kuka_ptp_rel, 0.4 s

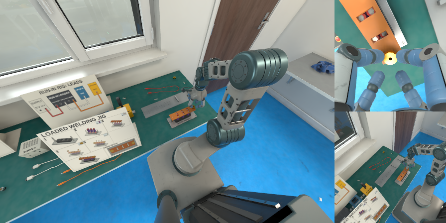R joints 81 -69 6 131 0 43 58, 365 -224 131, 0 0 -100, 35 -94 0, 33, tips 0 -27 157, 27 0 157, 0 26 157, -27 0 157. Torso joints 539. Base. Head -23 57. Camera 4 136 767, 50 -21 -84, -39 -92 0

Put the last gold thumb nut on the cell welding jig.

PTP_REL {A1 -0.28, A2 0.20, A3 0.54, A4 -0.42, A5 0.05, A6 0.04, A7 0.05}
GRIP(35.3)
SET_middle({middle_x 0.0, middle_y 1.0, middle_z 0.6})
SET_base({forward 17.3, left 0.0, turn_left -0.07})
